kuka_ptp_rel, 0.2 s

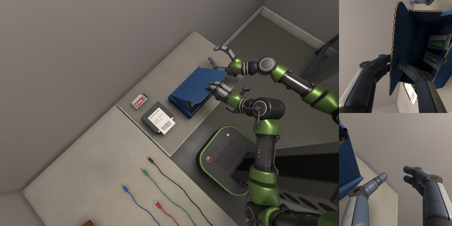R joints 5 -22 104 60 -41 -27, 532 -165 152, 99 13 10, 1 -64 77, 34, tips 0 -26 146, 12 25 147, -12 25 146. L joints -53 -19 126 -26 -84 48, 431 9 202, 96 -4 -26, -26 1 -97, 0, tips 0 9 145, 12 -8 146, -12 -7 147. Torso joints 738. Base. Camera 353 338 847, 21 -19 -96, -75 -66 -3

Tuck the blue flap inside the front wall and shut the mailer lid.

R: PTP_REL {A1 1.99, A2 7.82, A3 -4.44, A4 -5.82, A5 -10.37, A6 -9.13}
R: GRIP(42.4)
R: SET_thumb({thumb_x 0.0, thumb_y -3.3, thumb_z 0.0})
R: SET_index({index_x 0.0, index_y 3.8, index_z 0.1})
R: SET_middle({middle_x 0.0, middle_y 5.0, middle_z 0.0})
L: SET_middle({middle_x 0.0, middle_y 2.0, middle_z -2.0})
